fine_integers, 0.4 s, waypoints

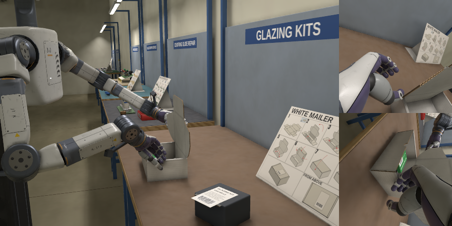R 506 -113 77, 62 3 -78, -10 99 -4, 24, tips 15 24 124, 19 59 123, 2 66 123, -13 71 122, -27 72 109. L 591 225 138, 16 -90 -41, -98 -18 0, 41, tips 12 -19 124, 21 -76 125, 4 -76 125, -13 -77 122, -27 -78 109. Base. Camera 523 -1239 480, 2 98 -18, 100 -3 -3
50574,-11278,7662,-1403,24657,-50,2413,1472,2351,12430,1929,5900,12315,233,6628,12251,-1267,7071,12156,-2708,7236,10895,59134,22522,13765,16689,-13971,10817,4131,1246,-1948,12365,2096,-7560,12502,384,-7599,12490,-1275,-7669,12174,-2724,-7810,10948,0,0,0

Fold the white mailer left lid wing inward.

51234,-11199,7269,-1375,24753,-62,3349,1472,2451,12430,2155,7383,12616,414,7118,12702,-1279,7036,12154,-2712,7238,10894,59776,22551,13317,16693,-13907,10754,4365,1634,-1672,12461,2094,-7548,12500,380,-7670,12496,-1279,-7731,12169,-2730,-7790,10950,10,22,12
